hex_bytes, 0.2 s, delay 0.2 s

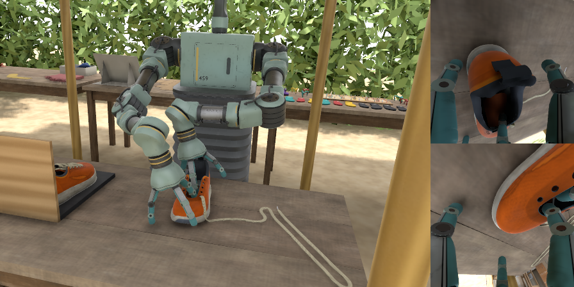R -77 497 867, 32 95 -1, 95 -32 4, 142, tips 0 -82 146, 71 42 147, -71 41 147. L -25 489 1051, 31 95 -10, 89 -25 39, 142, tips 0 82 147, 71 -41 147, -72 -41 147. Base. Camera 535, 1 32 95, 100 -5 0

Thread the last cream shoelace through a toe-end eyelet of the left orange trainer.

8007FC8108008008000008008008007FD7F38058008008007E87ED812800800800000800800800800800800800800800800800800
